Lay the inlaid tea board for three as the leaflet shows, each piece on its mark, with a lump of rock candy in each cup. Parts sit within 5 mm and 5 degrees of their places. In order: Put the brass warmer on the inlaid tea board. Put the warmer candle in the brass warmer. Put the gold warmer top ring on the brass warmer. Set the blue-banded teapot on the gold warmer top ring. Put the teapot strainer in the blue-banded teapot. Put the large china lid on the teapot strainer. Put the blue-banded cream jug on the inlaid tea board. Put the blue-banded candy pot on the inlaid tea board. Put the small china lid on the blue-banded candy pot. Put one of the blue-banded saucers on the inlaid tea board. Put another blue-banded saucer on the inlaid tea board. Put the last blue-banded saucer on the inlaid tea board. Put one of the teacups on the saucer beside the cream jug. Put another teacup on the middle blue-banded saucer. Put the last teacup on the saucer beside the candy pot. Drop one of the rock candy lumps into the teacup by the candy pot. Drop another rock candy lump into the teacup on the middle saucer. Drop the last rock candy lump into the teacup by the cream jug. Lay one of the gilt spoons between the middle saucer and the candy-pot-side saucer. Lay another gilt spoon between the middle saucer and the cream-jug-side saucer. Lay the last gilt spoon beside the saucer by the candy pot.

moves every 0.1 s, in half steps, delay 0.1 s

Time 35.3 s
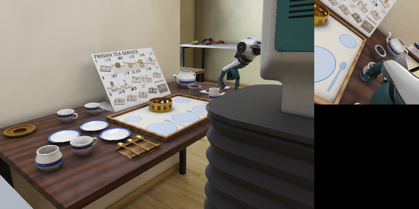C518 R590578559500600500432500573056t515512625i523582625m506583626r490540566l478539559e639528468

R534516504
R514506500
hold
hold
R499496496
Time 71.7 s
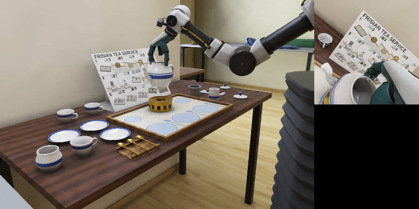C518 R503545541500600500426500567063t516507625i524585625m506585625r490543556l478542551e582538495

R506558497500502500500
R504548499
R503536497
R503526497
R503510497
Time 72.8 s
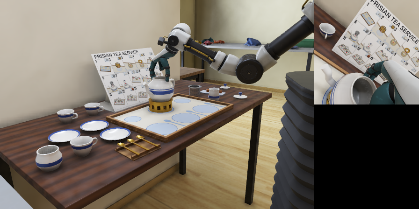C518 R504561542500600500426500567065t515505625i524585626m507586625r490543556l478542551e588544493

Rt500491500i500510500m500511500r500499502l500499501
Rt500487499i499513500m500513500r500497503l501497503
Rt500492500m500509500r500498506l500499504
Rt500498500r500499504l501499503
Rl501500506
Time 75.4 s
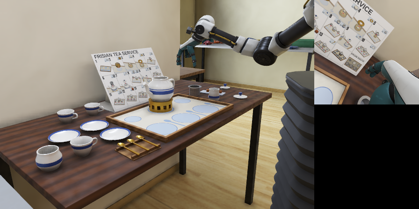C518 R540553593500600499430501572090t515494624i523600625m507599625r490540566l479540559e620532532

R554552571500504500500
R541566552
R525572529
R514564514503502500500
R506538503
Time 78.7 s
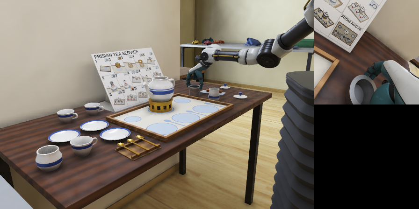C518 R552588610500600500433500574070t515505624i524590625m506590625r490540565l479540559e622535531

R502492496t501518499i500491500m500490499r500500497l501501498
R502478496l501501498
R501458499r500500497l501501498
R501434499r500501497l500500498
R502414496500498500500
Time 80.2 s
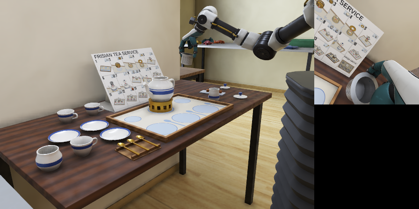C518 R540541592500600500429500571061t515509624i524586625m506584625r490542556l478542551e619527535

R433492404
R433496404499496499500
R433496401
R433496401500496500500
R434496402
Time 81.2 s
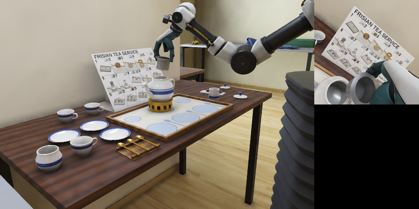C518 R508541547500600500426500567061t515509624i524586625m506584625r490542556l478542551e586537502

R477496461
hold
hold
hold
Rt502517499i498491500m500494500r499501500l500500499
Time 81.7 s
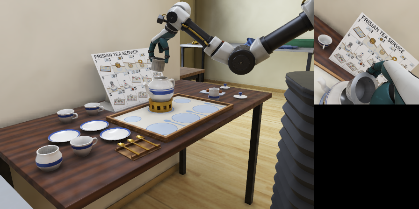C518 R503540541500600500426500567061t515509624i524586625m506584625r490542556l478542551e581536495

R501500499
R503516497
R504538499
R504558499
R503566500
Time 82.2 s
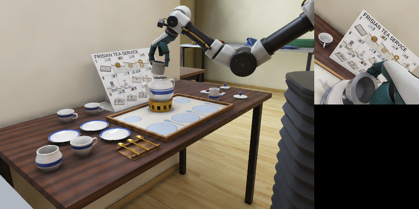C518 R504546541500600500426500567061t516509624i523586625m506584625r490543556l478542551e583538495

R501562499
R503556497
R502546496t500514499i500489500m501492499
R502538496
R502532493
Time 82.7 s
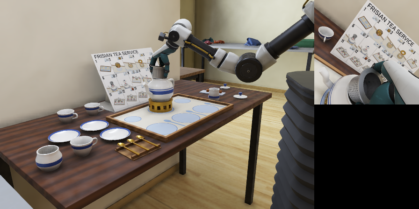C518 R504557542498600501426498567052t515515624i523584625m506580625r490543556l478542551e587543494

hold
hold
R499508493497498494500
R499496493
R499486493497498494500
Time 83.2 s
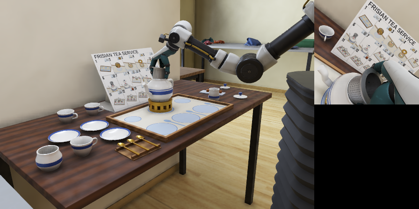C518 R504558542499600500426499567051t514515624i523583625m507579625r490543556l478542551e588544494

R500478494497500494500t503513498i500492500m499496499
hold
R503484497501500499500
R503492497i499491500
hold
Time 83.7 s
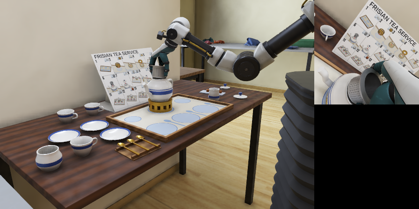C518 R504556541502600499426502567051t515515624i524583625m506578624r490543556l478542551e586542494

hold
R500492497507500496500
R502488496517500492500
R502490496524500488500
R503494497527500485500
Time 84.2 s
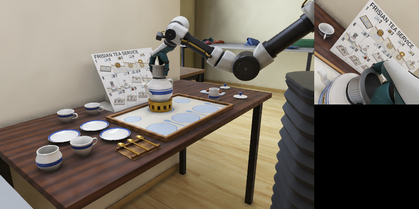C518 R504555541505600506426500567051t515515624i524583625m506578624r490543556l478542551e584541492

R501498499520500489500
hold
R501496499
hold
hold
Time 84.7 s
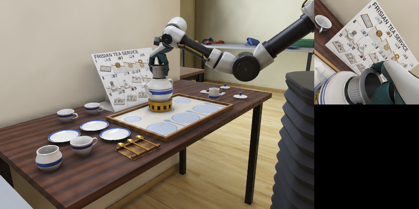C518 R504555542511598517426497567051t515515624i524583625m506578624r490543556l478542551e583541488

R500502497
R500508497
R503514497
R503510497
R503506497
hold
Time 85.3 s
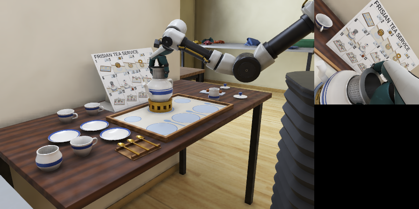C518 R504557542511598517426497567051t515515624i524583625m506578624r490543556l478542551e583542488

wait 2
Rt501510499i499494500m500498500
Rt500503500i500498500m500499500
Rt500499500i500501500m500501500
Rt500497500i500503500m500503500
Rt500497500i500503500m500504500
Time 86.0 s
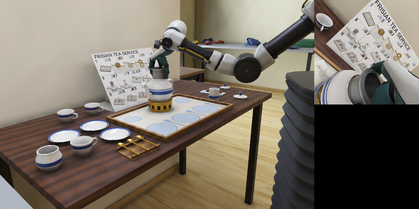C518 R504558542511598517426497567053t515513624i524584625m506579625r490543556l478542551e584542488

hold
Ri500501500
hold
hold
hold
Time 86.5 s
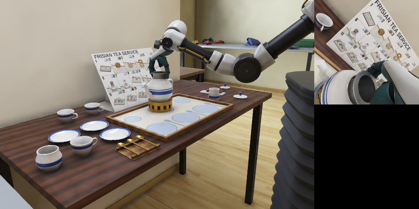C518 R504558542511598517426497567060t515510624i524587625m506582625r490543556l478542551e584542488

Rt501501500
hold
hold
Rt500496500i500504500m500505500r500499502l500499501
Rt500495500l500499503
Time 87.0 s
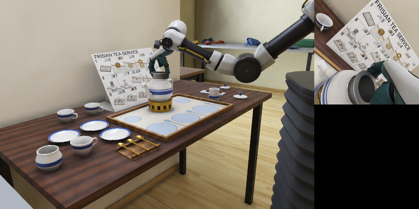C518 R504558542511598517426497567060t516510624i524587625m506582625r490543556l478542551e584542488

Rt500495500m500505500r500498506l501498506
Rr500499504
Rt499499501m500501501l501500502
Ri500499501r500500502l500500502
Rt499501500i500497500
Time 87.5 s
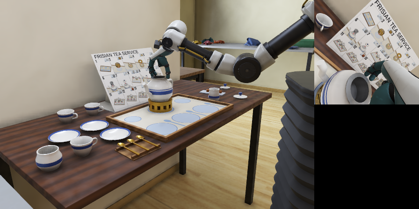C518 R504558542511598517426497567071t516504624i524591625m506588625r490541562l478539556e584542488

Rt500501500r500500502
Rr500500502l501500502
Rt500499500i500501500m500501500r500500502
Rt500488500i500509501m500512500r500500502
hold
Ri500508500
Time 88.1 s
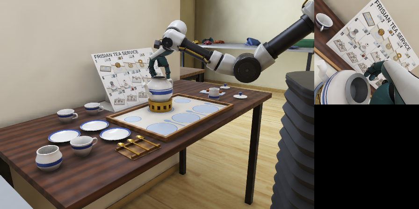C518 R504558542511598517426497567070t515504625i524590625m506589626r490541565l479539559e584542488

hold
hold
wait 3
R500498497491500505500
R496502496480500514500
R494508497473500518500
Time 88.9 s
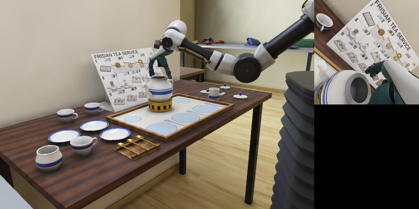C518 R504558542510598515426497567092t515493624i524600626m506600626r490541566l479539559e584542488

R497514497477500516500
R499512499486500511500
hold
hold
hold
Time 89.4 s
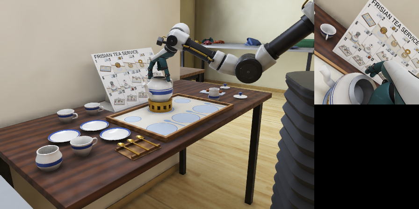C518 R502561541500600500426500567092t515493624i524600626m506600626r490541566l479539559e587544493

hold
Rt500505500i500496500m500496500
hold
Ri500496500m500496500
Rt500504500i500497500m500496500
Rt500504500i500497500m500496500
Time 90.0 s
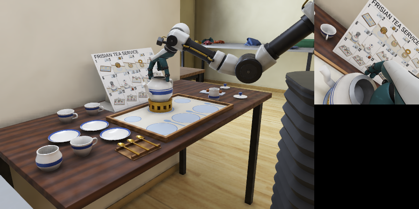C518 R502561541500600500426500567083t515498625i524595626m506596626r490541566l479539559e587544493

Rt500504500i500497500m500495500
Rt500504500i500497500m500495500
Rt500504500i500497500m500495500
Rt500504500i500497500m500495500
Rt500499500i500497500m500495500
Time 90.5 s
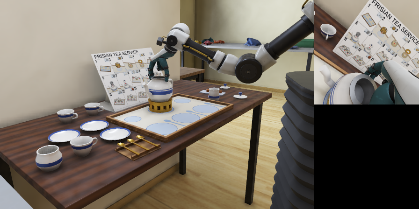C518 R502561541500600500426500567071t515504625i524590626m506588626r490541566l479539559e587544493

Ri500497500m500499500
Ri500497500m500501500
R503496497i500496500
Ri500501500m500499500
Rt501516500i499495500m500492499r500500499l500500499
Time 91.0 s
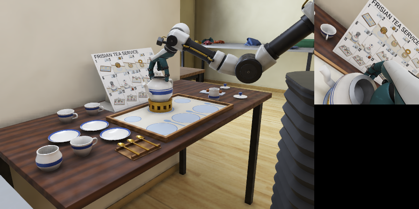C518 R502561541500600500426500567070t515502624i524587626m506588626r490541566l479539559e587544493

Rt501530498i499488499m500485497r500500497l500500497
Rt502537495i499481499m500482496
Rr500500497l501501497
Rt502536494i498481498m500480496r500500497l501501498
Ri498481498l501501498
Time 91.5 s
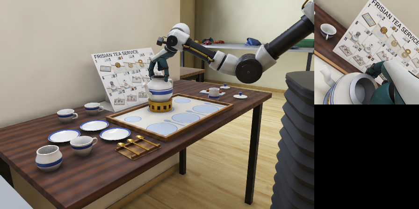C518 R502561541500600500426500567063t516507625i524585626m506585625r490541562l479540556e587544493

Rr500500497l500500498
hold
Rt501537493r500501497l500500498
hold
hold
R501490499r500501498l500501499
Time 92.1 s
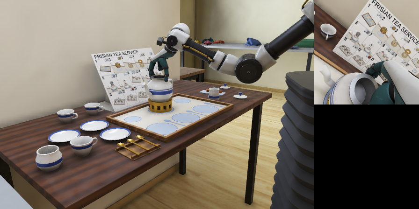C518 R502561541500600500426500567063t515507625i524585625m506585625r490541558l479540552e587544493

R501486499
hold
hold
R502490496500500500500
hold
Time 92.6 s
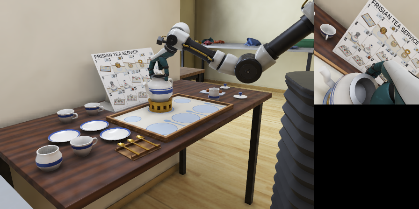C518 R502560541500600500426500567063t515507625i524585626m506585625r490542556l478541551e587544493

hold
R503492500500504500500
R507492502500510500500
R507494502500510500500
R506498500500508500500
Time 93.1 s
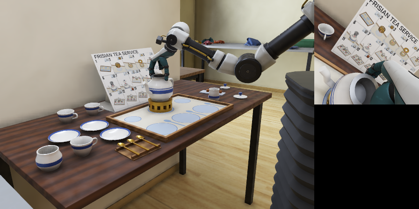C518 R503560541500600500428500570063t515507625i524585626m506585625r490542556l478541551e587543493

R503500500
R501502499
hold
R503498497t503537494r500501500l500501499
hold
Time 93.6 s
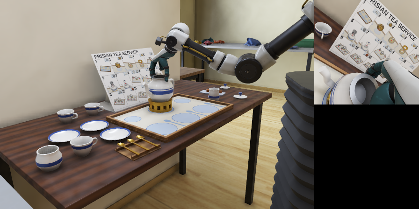C518 R503561542500600499430500572063t514507625i524585625m506585625r490542556l478541551e587544492

hold
hold
R501498499500500500500
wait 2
Rt502528497i498486499m500485498
Rt501510500i499495500m500495500
Rt500499500i500501500m500501500
R503498497t500497500i500503500m500503500
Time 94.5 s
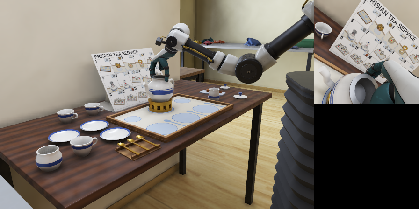C518 R503561542500600500430500571065t515505625i524585625m506585626r490543556l478542551e587544492

R503498497t500496500i500505500m500505500
Rt500488500i500515500m500515500r500498503l501498503
Rt500491500i500512500m500512500r500497504l501497505
Rt500495499r500498506l500499503
Rl500499505
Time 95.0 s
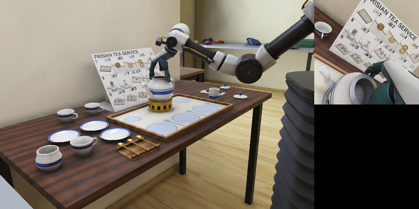C518 R503561542500600500430500571091t515493625i524600626m506599626r490541559l478540554e587544492

Rt500501500i500499500
Rr500500502l501499504
Rr500500502
Rr500500502
Rr500500502
R500492497
R501472499
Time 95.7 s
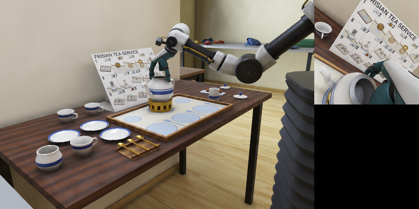C518 R503561542500600500430500571090t515494625i524599626m506599626r490540565l479539559e587544492

R503454497
R503458497
hold
hold
hold
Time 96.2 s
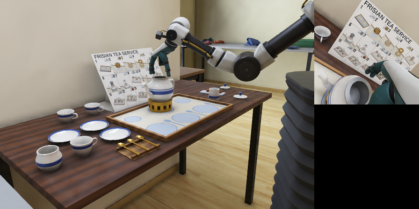C518 R503555542500600500430500571090t515494625i524599626m506599626r490540566l479539559e585542493

hold
R501482499t500511500i500489500m500489500
R501468499
R501470499t500510500i500490500m500489500
Rt500509500i500490500m500488500
Rt500510500i500489500m500488500
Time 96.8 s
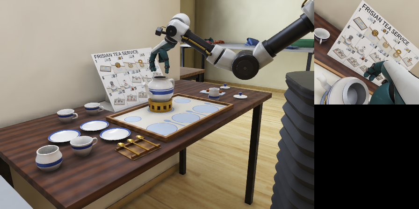C518 R503552542500600500430500571066t515506625i524587626m506587626r490540566l479539559e584540493

Rt500509500i500490500m500488500
Rt500508500m500494500
Rt500503500m500498500
Rt501506499i499494499m500495499 B498499494
Rt500501500i500497500m500498500 B494496482
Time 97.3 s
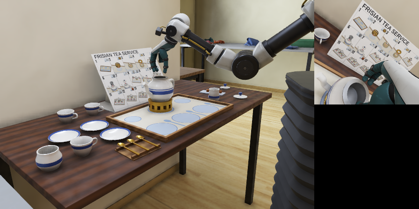C518 R503552542500600500430500572043t515517625i524575626m506575626r490540566l479539559e584540493

R503494497t500506499i500496499m500496499 B490493467
Rt501515497i499493499m500493498r500500498l500501498 B485491454
Rt500501500i500501500m500501500r500500501l500500501 B481489442
Rr500500501l500500501 B477487431
B476486426
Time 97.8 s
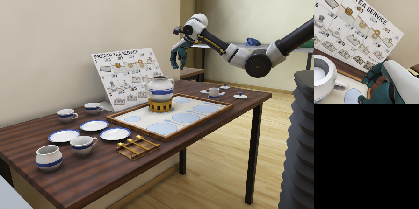C518 R531552563500600500442500581028t516526624i523570625m506570625r490540565l479539559e601540502

Ri500501500 B475486423
B475486423
B477486427
B480487435
B482489444
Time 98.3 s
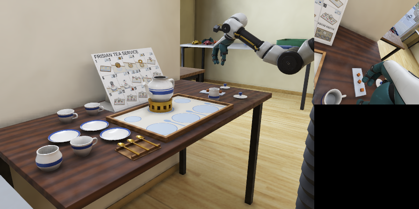C518 R580551587500600500463500593036t515521624i524572625m506573625r490540566l479539560e636540512

B486492457
B491495473
B497498488
hold
hold
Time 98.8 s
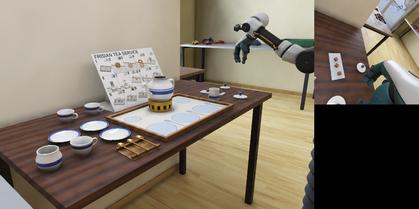C518 R610551596499600500475500597036t515521624i523572625m506573625r490540566l479539560e655540513

hold
hold
hold
hold
hold
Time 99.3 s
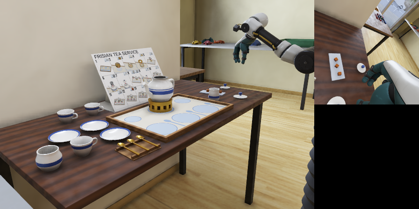C518 R610551596500600500475500597036t515521624i523572625m506573625r490540566l479539560e655540514

hold
R502516493
R504538490500502500500
R506564486
R506574486500504500500
